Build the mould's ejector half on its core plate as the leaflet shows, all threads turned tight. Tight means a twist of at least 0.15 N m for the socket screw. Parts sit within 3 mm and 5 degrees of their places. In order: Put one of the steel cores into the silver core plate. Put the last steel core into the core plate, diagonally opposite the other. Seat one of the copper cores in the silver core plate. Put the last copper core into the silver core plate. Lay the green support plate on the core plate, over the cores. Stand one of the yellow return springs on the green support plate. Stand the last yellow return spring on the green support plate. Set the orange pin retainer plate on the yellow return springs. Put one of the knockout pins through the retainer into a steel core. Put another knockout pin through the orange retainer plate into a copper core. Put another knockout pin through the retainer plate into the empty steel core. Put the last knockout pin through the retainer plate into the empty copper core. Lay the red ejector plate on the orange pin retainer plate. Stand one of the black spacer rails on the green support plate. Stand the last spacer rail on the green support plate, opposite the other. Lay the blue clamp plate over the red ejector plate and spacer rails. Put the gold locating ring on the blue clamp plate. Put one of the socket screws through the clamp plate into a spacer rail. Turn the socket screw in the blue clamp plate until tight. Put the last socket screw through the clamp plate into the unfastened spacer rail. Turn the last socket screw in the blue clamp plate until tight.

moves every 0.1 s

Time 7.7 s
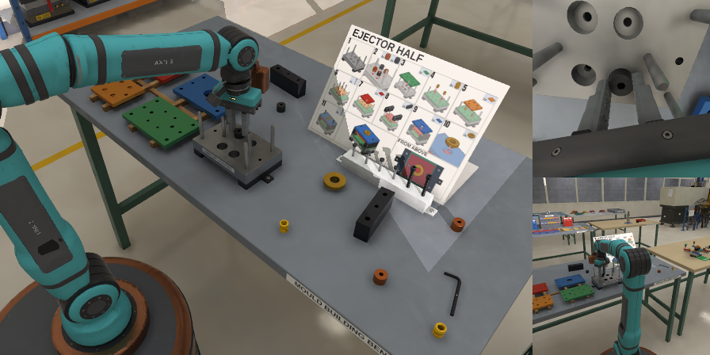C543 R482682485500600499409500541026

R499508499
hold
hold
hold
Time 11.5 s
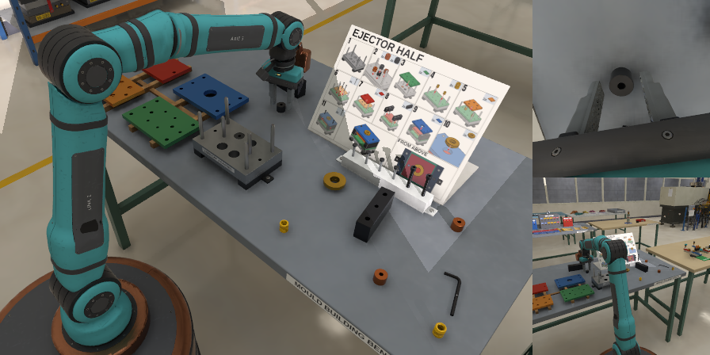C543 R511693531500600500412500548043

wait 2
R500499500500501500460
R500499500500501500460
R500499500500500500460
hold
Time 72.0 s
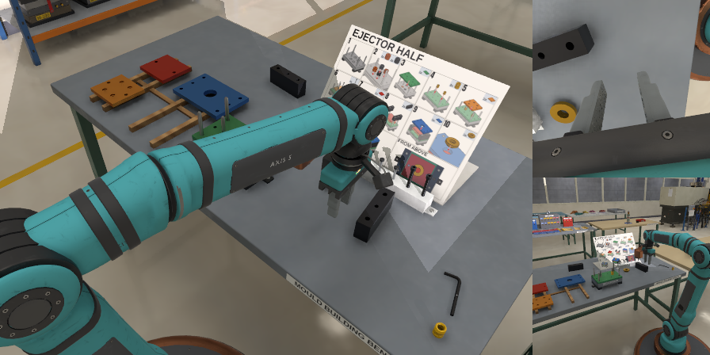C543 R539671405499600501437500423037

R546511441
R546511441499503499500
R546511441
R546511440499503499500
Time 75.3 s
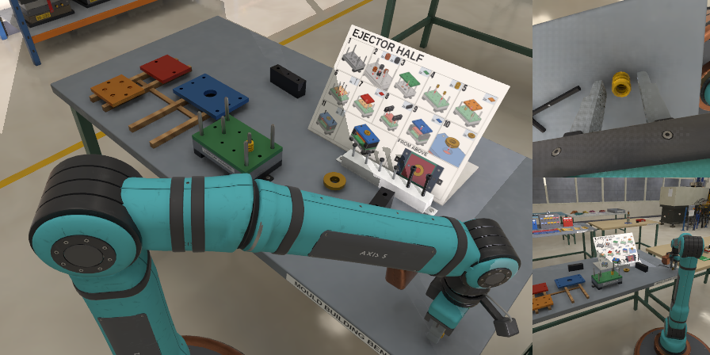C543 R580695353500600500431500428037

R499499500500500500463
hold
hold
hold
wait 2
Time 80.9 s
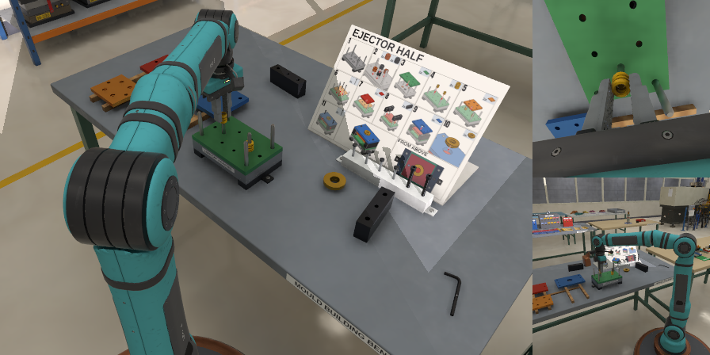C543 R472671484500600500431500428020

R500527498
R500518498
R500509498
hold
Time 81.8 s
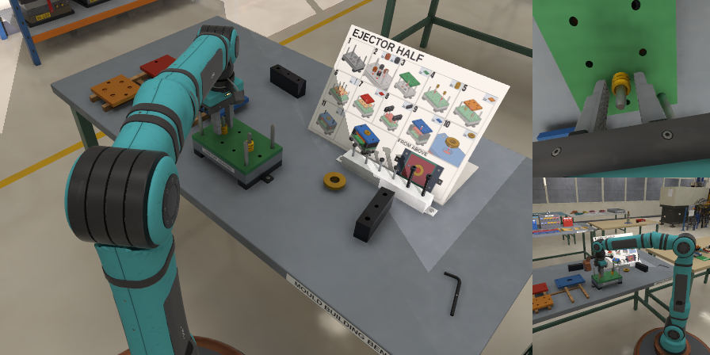C543 R472679484500600500431500428030

hold
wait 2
R500483499500500500540
R500466499501500500540
R500446500504500497538
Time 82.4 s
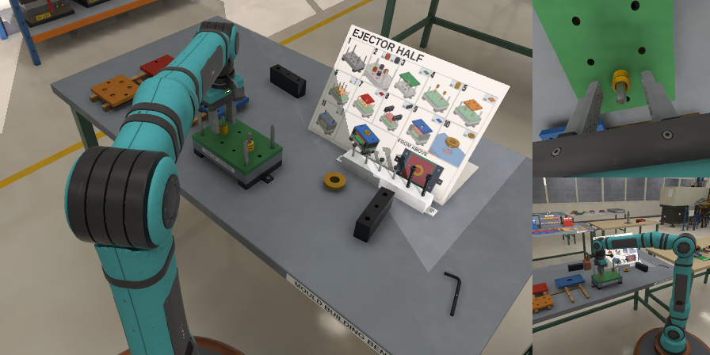C543 R472675484500600500431500428056

R499436501507500494500
R490440507511500489500
R479453514514500486500
R462476523516500484500
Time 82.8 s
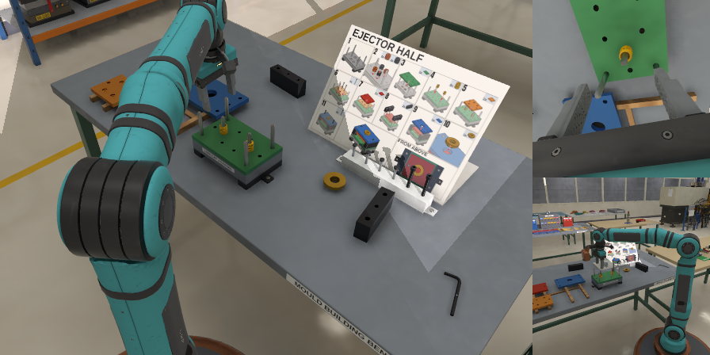C543 R470657486509599510431514429072

R450496529516500484500
R442510532516500485500
R439515534516500485500
R438515533516500485500
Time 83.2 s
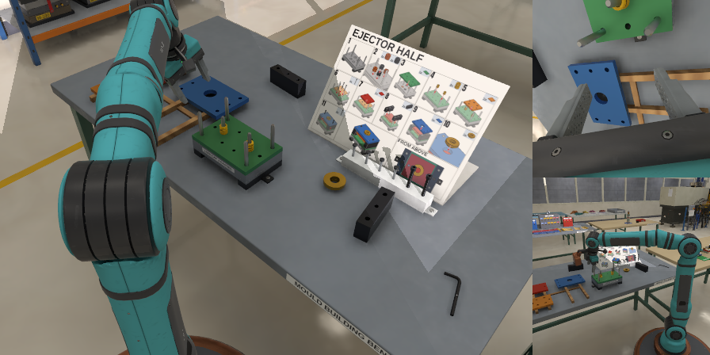C543 R453657496527592527436538434072

R437515533516499485500
R437515533516499486500
R437515533516499486500
R437514533517499486500
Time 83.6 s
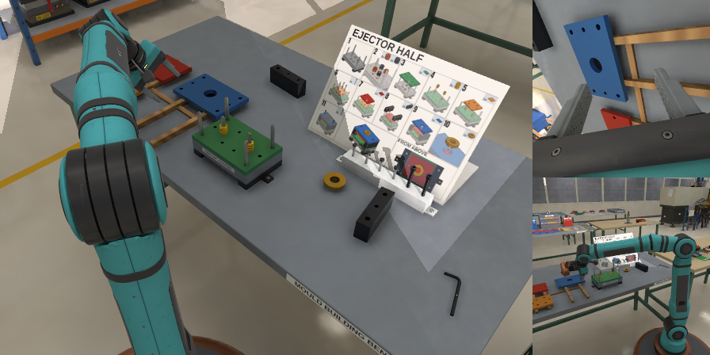C543 R433663507541581542444559442072

R436514533516499485500
R436514533516500485500
R436514533516500485500
R437513533516500485500
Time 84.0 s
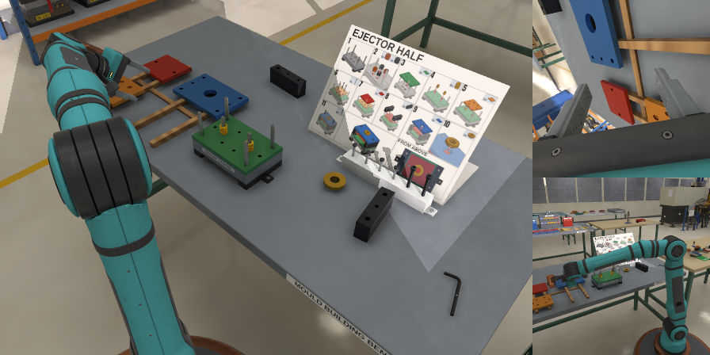C543 R412668519554564555456577454072

R437513532516499485500
R437513531516499485500
R437513531516499485500
R439517530515500486500
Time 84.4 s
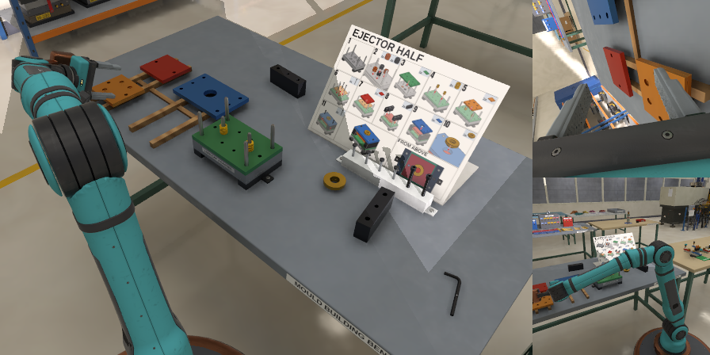C543 R391672529563543565470590469072

R445521527514500487500
R460526519510500491500
R477526510506499494500
R491519503
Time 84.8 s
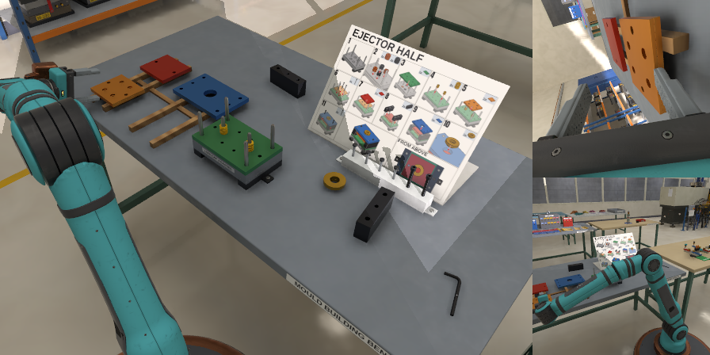C543 R376680537567527569481596480072

hold
hold
hold
hold
hold
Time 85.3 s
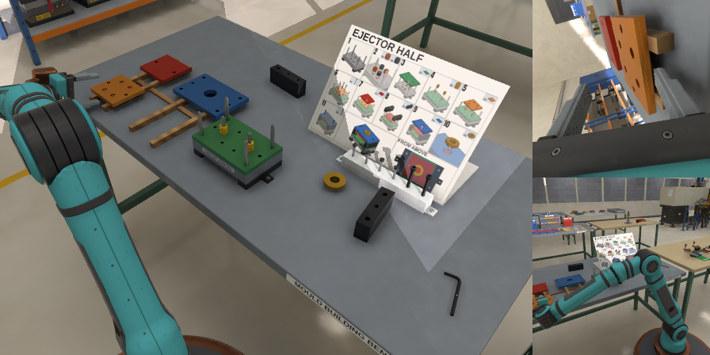C543 R376683537567526570482597481072

hold
R503502504
R507506508
R510507512
R512506513
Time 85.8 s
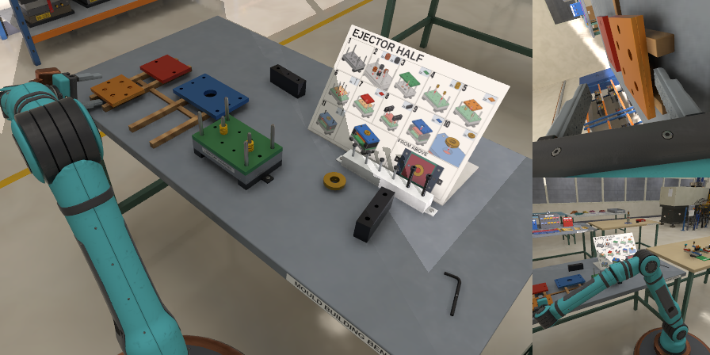C543 R377685539567526570482596481072

R512503512
R511502510
R508500506
R504499503
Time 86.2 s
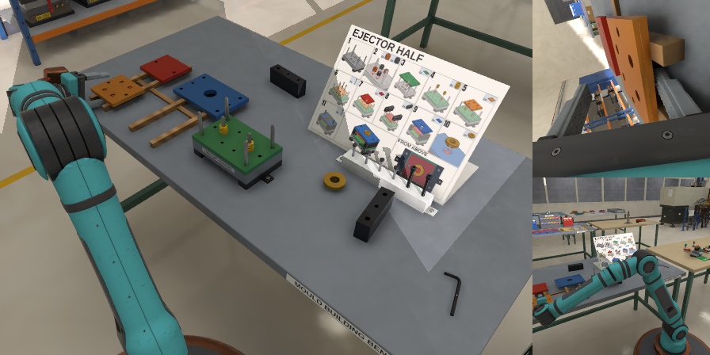C543 R381686543567526570482596481072

hold
hold
hold
R500499499501500500460
R500499499501500500460
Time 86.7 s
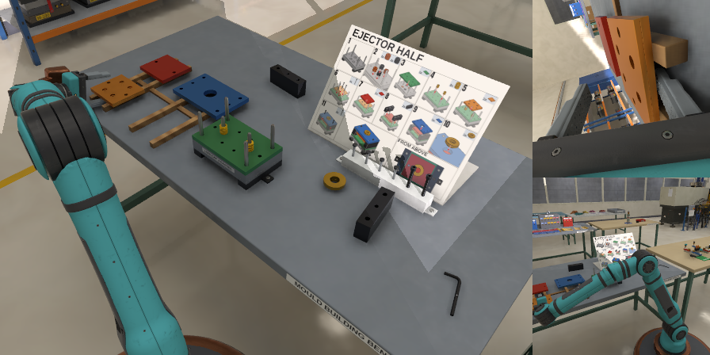C543 R381686544567526570482597481071

R500499499500500500460
R500498499500500500460
R500497499500500500469
hold
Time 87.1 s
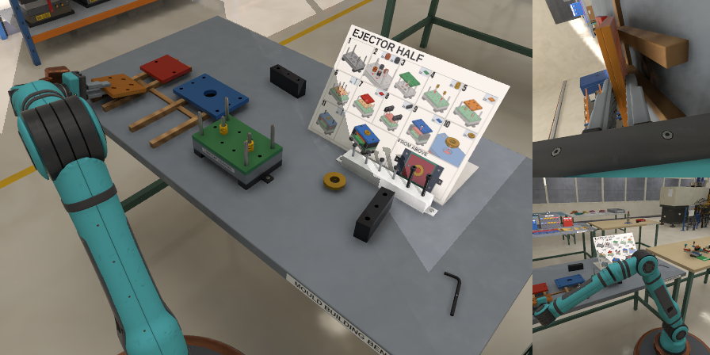C543 R381686544567526570482597481012

hold
hold
R504486495500500500500
R510473490501500499500
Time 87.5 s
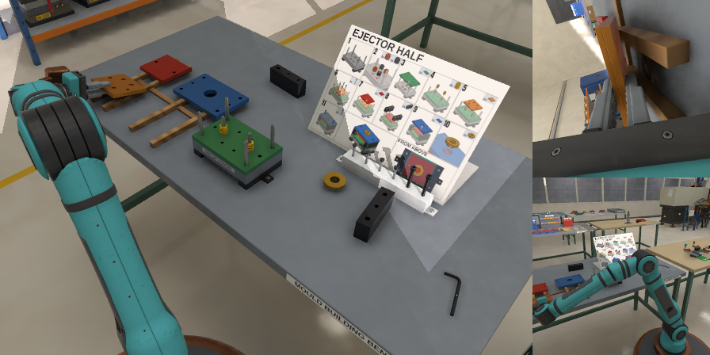C543 R382685543567526570482597481012

R525465478502500498500
R539466467504500497500
R549471460504500496500
R554475456504500496500
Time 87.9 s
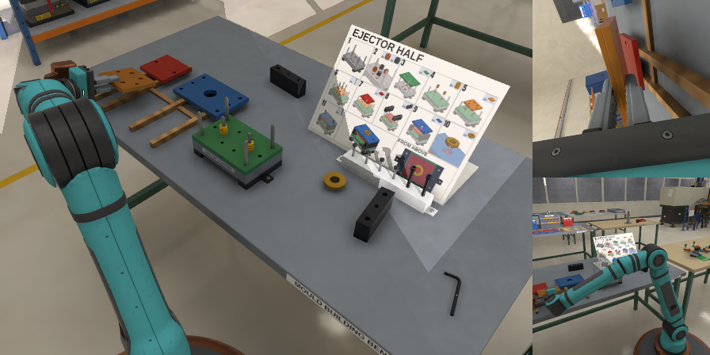C543 R394675533567522571485598484012

R555476456504501496500
R555477455504501497500
R554477455504501497500
R554477455504500496500
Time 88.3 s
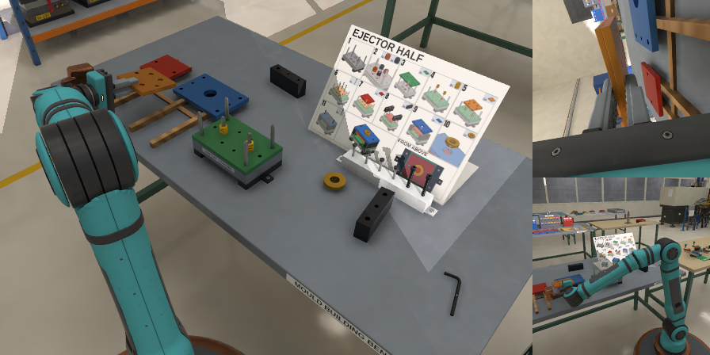C543 R412668519568517571488599488012

R555476455504500496500
R555476455504500496500
R555476455504501497500
R554477455504501497500
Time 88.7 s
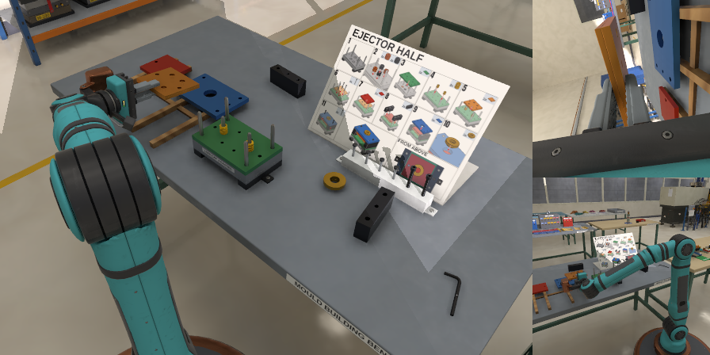C543 R431661505568512572492599492012

R554477455503501497500
R554477455503500496500
R555476455504500496500
R554476455504500496500
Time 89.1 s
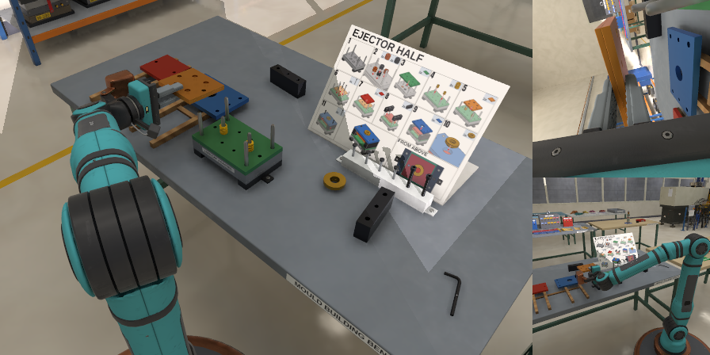C543 R449654491569507572495600495012

R555477454504501496500
R554479454504500497500
R553489455504500497500
R550502458504500497500
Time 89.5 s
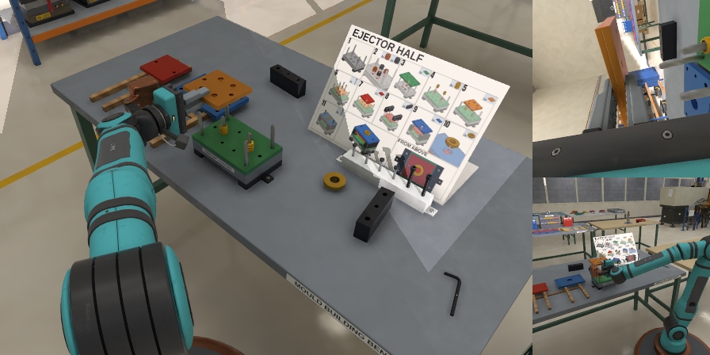C543 R465649478569503573498600498012

R538525468
R524542479
R511547489
R504540495
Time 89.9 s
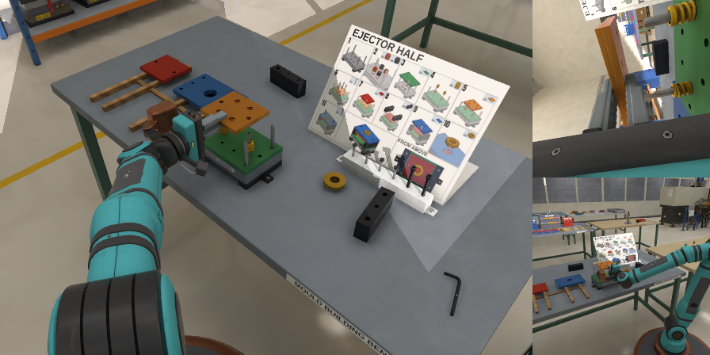C543 R475661470569500573500600500012

R501524498
R499511499
hold
R499499499501500499500
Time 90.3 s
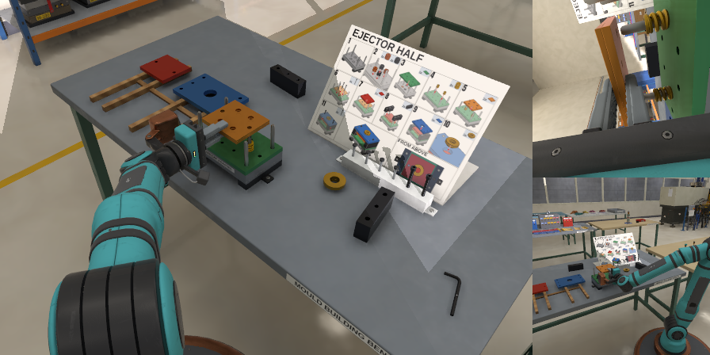C543 R475666470569500572499600500012

hold
hold
hold
R499501499
R499505499501500498500
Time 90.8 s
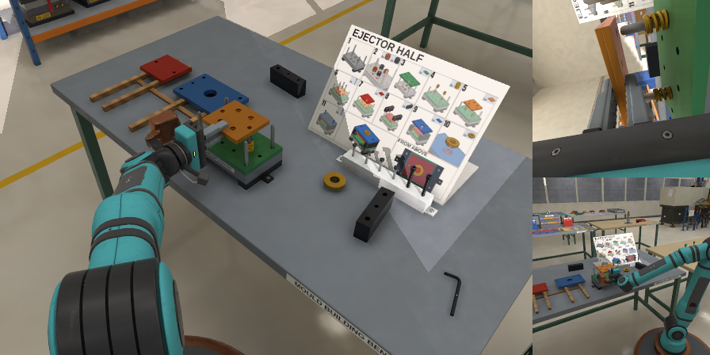C543 R475666470569500572500600500012

R499509499
R500512499
R500515499
R500516499
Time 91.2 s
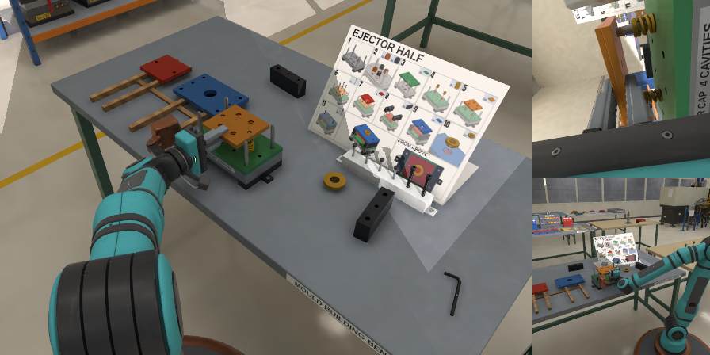C543 R475670470569499572501600501012

R499512499
R499505499500500500500
hold
R500498499
